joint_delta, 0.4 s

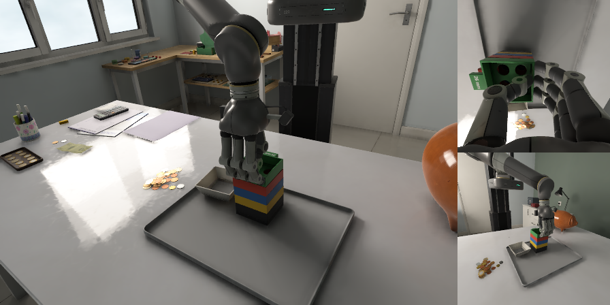R joints 49 89 66 99 105 -72 -97, 624 -5 903, 8 5 -100, 98 -21 7, 0, tips 0 -12 175, 30 8 177, 0 8 177, -30 8 177. Torso joints 959. Base. Camera 1156 199 1269, -79 -38 -48, -39 92 -8

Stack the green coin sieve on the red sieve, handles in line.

R499502498499497502500500t500513494i500493497m500494497r500493497 B500500500
